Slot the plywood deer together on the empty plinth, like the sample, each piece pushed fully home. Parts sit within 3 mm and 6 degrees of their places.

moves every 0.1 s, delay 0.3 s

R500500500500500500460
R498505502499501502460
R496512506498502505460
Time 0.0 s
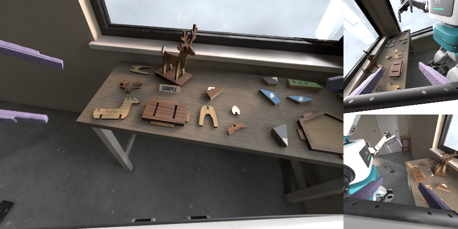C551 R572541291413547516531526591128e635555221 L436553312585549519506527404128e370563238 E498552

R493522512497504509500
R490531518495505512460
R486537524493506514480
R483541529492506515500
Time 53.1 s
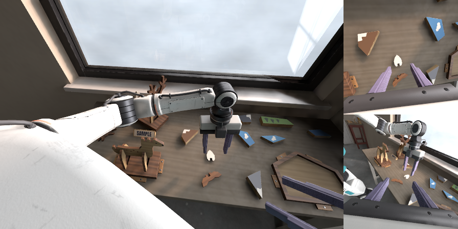C546 R565598280445553565576500565083e613563161 L544631327507599488599492493068e463573327 E535546

hold
hold
hold
hold
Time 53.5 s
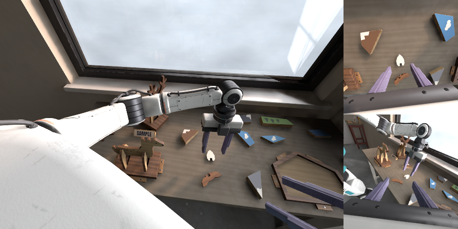C546 R565598280445553565576500565083e613563161 L543632327499599484600500494068e469572327 E535546

L500508500500499500480
L500516500
L501521499
L500523499501500500500
L500520500
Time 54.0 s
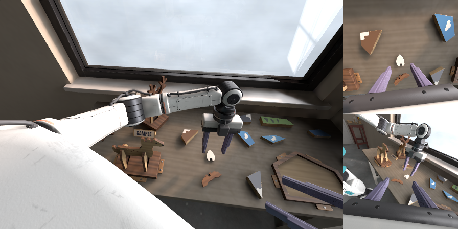C546 R565598280445553565576500565083e613563162 L543633327499599484600500495068e469572326 E535546

L500515500
L500510500
L500505499
hold
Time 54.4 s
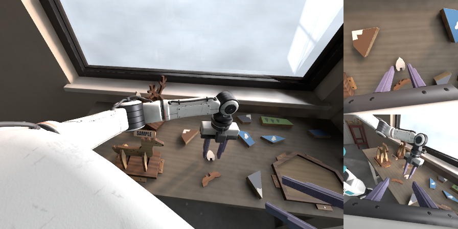C546 R565598280445553565576500565083e613563161 L543642327499599484600500495048e469576324 E535546

L500500500
hold
hold
L500500500500500500473
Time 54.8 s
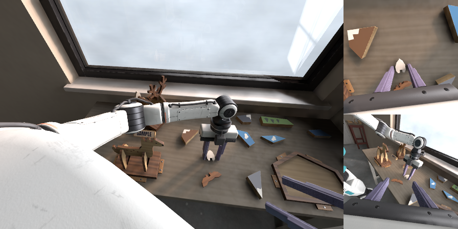C546 R565598280445553565576500565083e613563161 L543645327499599485600500495048e469577324 E535546

hold
hold
hold
hold
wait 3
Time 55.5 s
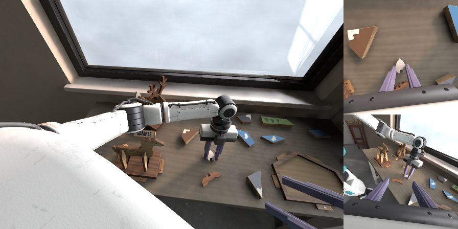C546 R565598280445553565576500565083e613563161 L543645327499599485600500495033e469577324 E535546

L500490500
L499479499499498500500
L495473494496491500500
L488472486492482500500
L480474476489473500500
L473476470486468501500
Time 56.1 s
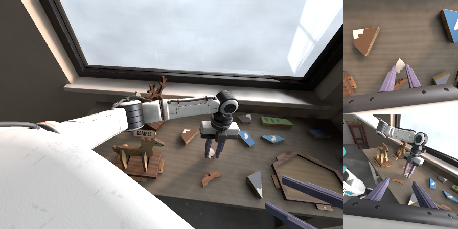C546 R565598280445553565576500565083e613563162 L542639326500599484600499498033e469575325 E535546

L469476466484468502500
L467475465483468502500
L467472465482468504500
L467470466481469505500
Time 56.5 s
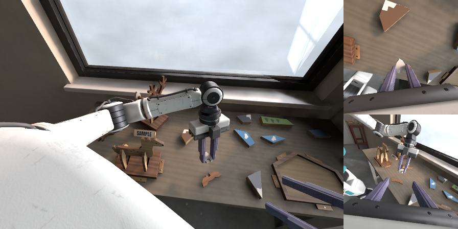C546 R565598280445553565576500565083e613563161 L533628316511595469592502539033e456578326 E535546

L466469468480470506500
L464469469480471507500
L463470471479471509500
L463472474478472512500
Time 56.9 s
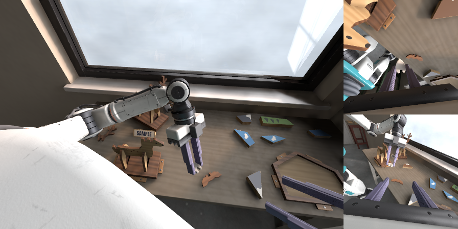C546 R565598280445553565576500565083e612563161 L518615301525585454563521575033e434582322 E535546

L463474478477473514500
L464477482476474515500
L471481487478478514500
L478485493482482512500
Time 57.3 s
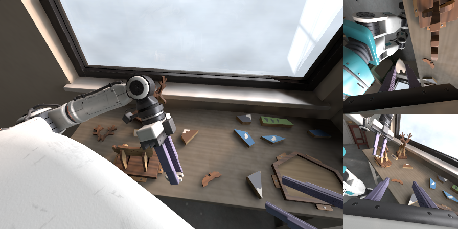C546 R565598280445553565576500565083e613563161 L502602289536574443522552582033e410576315 E535546

L482488496484484511500
L485491498485486510500e482459492
L488493501487489509500e489490489
L489495503487490508500e492517483
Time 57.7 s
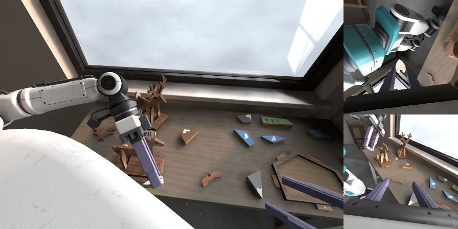C546 R565598280445553565576500565083e613563161 L491595284541564436488574566033e391558309 E535546

L490495503488490507500
L487495506485487509500
L482496512478482512500
L478498518473478513500
